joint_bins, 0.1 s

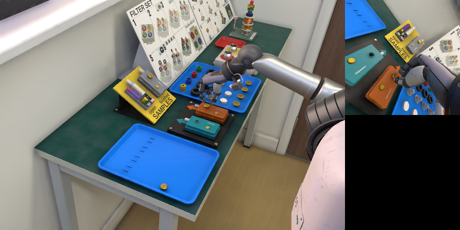R joints 134 125 57 109 -110 -65 -1, 357 -488 68, 1 0 -100, 98 -18 1, 6, tips 13 26 105, 13 53 105, 6 37 62, -8 34 55. Torso joints 728. Base. Camera 259 443 697, 17 -78 -60, -96 -26 6

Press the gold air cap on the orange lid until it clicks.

128 128 128 128 128 128 128 0 128 129 128 128 127 128 128 128 128 128 128 128 128 128 128 128
